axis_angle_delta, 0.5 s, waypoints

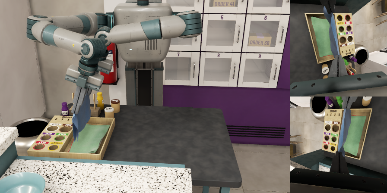R 676 -248 200, -3 -33 -94, 8 94 -34, 2. L 501 -232 201, -3 -34 -94, -8 -94 34, 2. Base. Camera 1724 40 731, -91 -2 -41, -2 100 -1

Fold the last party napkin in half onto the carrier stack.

right position: -0.6 -7.1 -1.6; rotation: -0.99 0.06 0.08 5.8; gripper: 0.0
left position: -0.6 -7.2 -1.5; rotation: -1.00 0.00 0.07 5.8; gripper: 0.0
base: 0.0 0.0 0.0
